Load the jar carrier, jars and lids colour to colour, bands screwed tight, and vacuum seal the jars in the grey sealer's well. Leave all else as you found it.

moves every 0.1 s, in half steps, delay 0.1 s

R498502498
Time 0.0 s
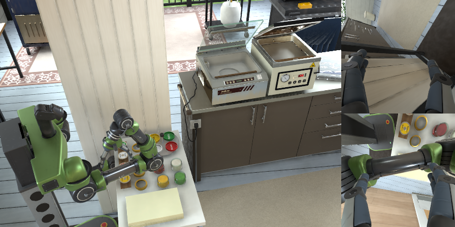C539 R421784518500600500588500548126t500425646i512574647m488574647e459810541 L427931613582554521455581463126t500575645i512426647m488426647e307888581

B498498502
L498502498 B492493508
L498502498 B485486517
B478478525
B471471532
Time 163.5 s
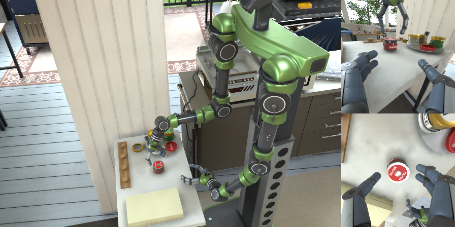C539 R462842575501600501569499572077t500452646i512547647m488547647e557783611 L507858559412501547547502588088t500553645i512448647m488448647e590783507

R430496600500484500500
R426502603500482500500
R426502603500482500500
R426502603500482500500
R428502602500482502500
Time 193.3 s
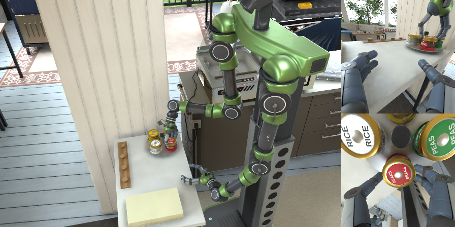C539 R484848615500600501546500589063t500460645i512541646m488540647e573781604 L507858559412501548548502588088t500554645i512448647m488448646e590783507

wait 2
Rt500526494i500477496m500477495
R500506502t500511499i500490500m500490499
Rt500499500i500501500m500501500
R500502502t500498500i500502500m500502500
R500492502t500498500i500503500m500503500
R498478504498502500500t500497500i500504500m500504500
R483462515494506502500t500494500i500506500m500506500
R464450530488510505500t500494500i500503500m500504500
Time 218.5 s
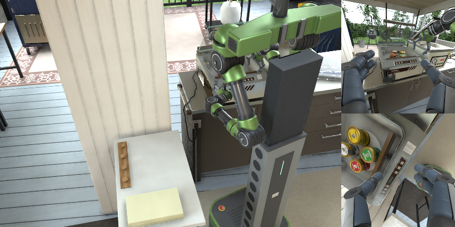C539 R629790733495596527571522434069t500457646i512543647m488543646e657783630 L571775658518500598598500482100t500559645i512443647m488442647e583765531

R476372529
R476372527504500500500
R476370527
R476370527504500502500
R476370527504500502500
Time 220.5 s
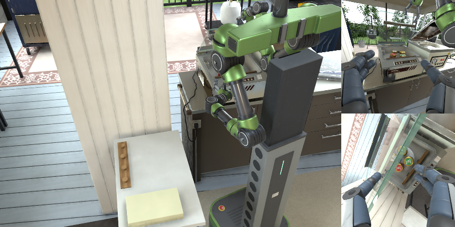C539 R613740766494594535571529435072t500454646i512543647m488543646e642761685 L571775658518500598598500482100t500559645i512443647m488442647e583765530

R511602415t500503500
R511608417
R511612421t500503500
R510616427
R508620433
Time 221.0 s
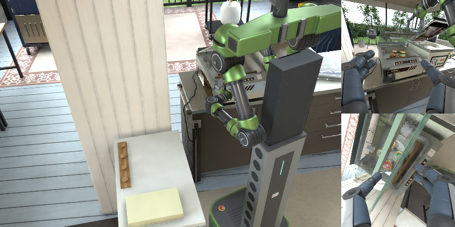C539 R616762749494594535570529435070t500455645i512543647m488543646e647776662 L571775658518500598598500482100t500559645i512443647m488442647e583765531

R506624440
R507626446
R505626452t500502500
R504622462
R502616470
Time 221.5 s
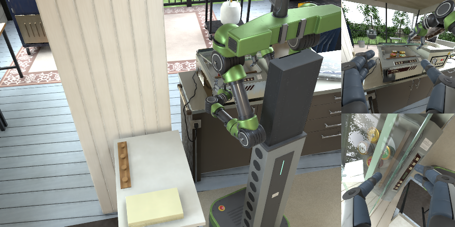C539 R618787737494594535570529435070t500455645i512543647m488543646e654783636 L571775658518500598598500482100t500559645i512443647m488442647e583765531

R501600478t500503500
R501584482
R501564488
R502548492
R502536494
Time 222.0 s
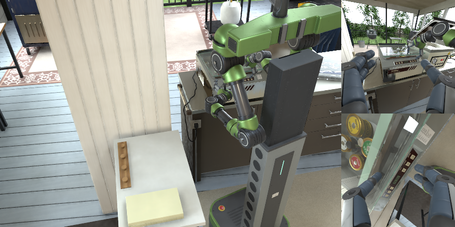C539 R618805734494594535571528435070t500455645i512543647m488543646e658783624 L571775658518500598598500482100t500559645i512443647m488442647e583765531

R502532496
R500528496t500504501
R500524498
R500520498
R500520498
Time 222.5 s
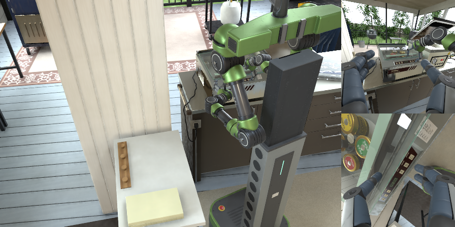C539 R618811733494594535571528435070t500456646i512543647m488543646e658783622 L571775658518500598598500482100t500559645i512443647m488442647e583765531

R502518498
R502516498t500503500
R502514498
R502514498
hold
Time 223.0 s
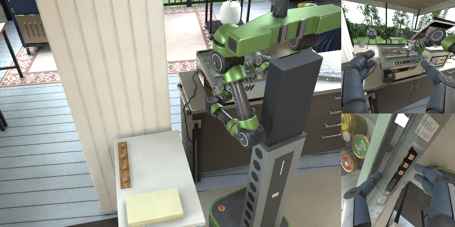C539 R618812733494594535571529435069t500456646i512543647m488543646e658783622 L571775658518500598598500482100t500559645i512443647m488442647e583765531

Rt500503499
hold
hold
hold
hold
hold
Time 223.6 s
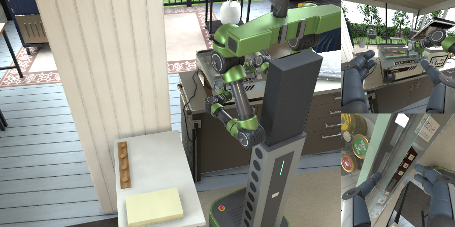C539 R618813733493593535571529435070t500456645i512543647m488543646e659783621 L571775658518500598598500482100t500559645i512443647m488442647e583765531

Rt500504501
hold
hold
hold
R502496492t500496501i500508500m500508500
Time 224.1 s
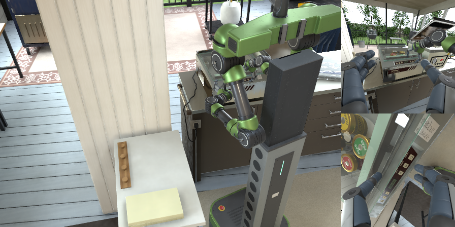C539 R618813733493593535571529436070t500456645i512543647m488543646e659783621 L571775658518500598598500482100t500559645i512443647m488442647e583765531

R505480480t500485501i500516500m500516500
R511462451t500473500i500523500m500523500
R520452423t500473499i500520501m500520501
R528458398t500483499i500513500
R532468390t500493499i500510499m500510499
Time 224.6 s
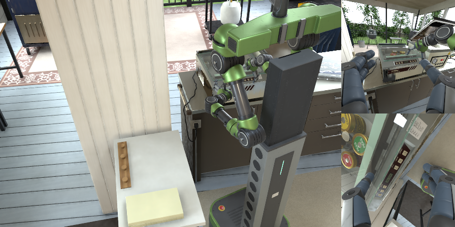C539 R620807726494594534571528435115t500432647i512564647m488564647e660783616 L571775659518500598598500482100t500559645i512443647m488442647e583765531

R527480406
R520488435m500504499
R510496467i500501500
R503502488
hold
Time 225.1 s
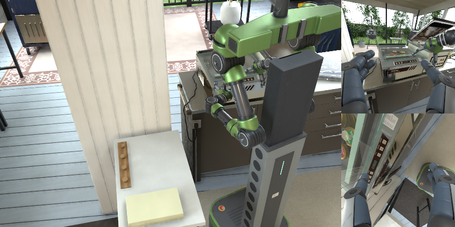C539 R625802708494594534571528435126t500425646i512574646m488574646e666779599 L571775658518500598598500482100t500559645i512443647m488442647e583765531

hold
hold
hold
hold
hold
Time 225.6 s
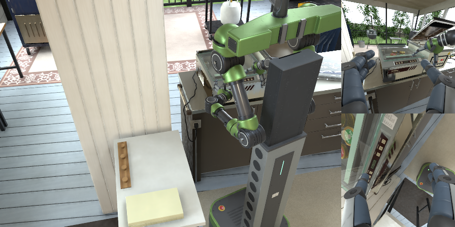C539 R625802708494594534571528435126t500425646i512574647m488574646e666779598 L571775658518500598598500482100t500559645i512443647m488442647e583765531

hold
hold
hold
hold
hold
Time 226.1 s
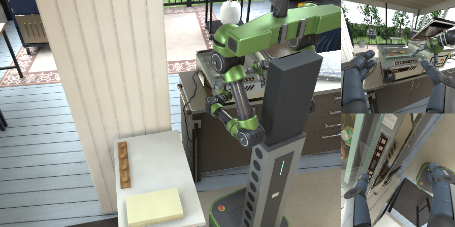C539 R625802708494594534571528435126t500425646i512574647m488574646e666779598 L571775658518500598598500482100t500559645i512443647m488442647e583765531

hold
hold
hold
hold
hold
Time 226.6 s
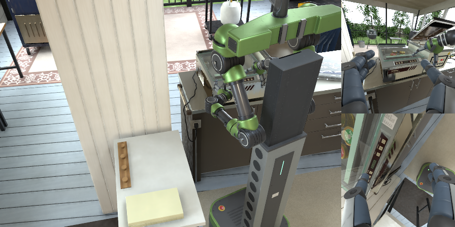C539 R625802708494594534571528435126t500425646i512574647m488574646e666779598 L571775658518500598598500482100t500559645i512443647m488442647e583765531

hold
hold
hold
hold
hold
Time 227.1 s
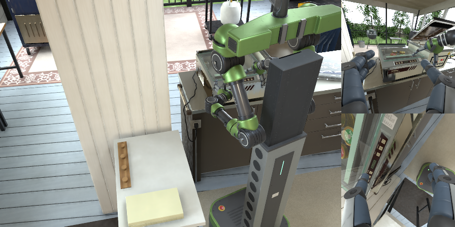C539 R625802708494594534571528435126t500425646i512574647m488574646e666779598 L571775658518500598598500482100t500559645i512443647m488442647e583765531

hold
hold
hold
hold
hold
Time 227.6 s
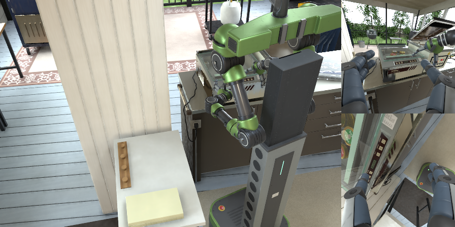C539 R625802708494594534571528435126t500425646i512574647m488574646e666779598 L571775658518500598598500482100t500559645i512443647m488442647e583765531

hold
hold
hold
hold
hold
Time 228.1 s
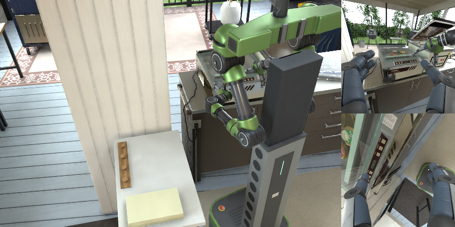C539 R625802708494594534571528435126t500425646i512574647m488574646e666779598 L571775658518500598598500482100t500559645i512443647m488442647e583765531

hold
hold
hold
hold
hold
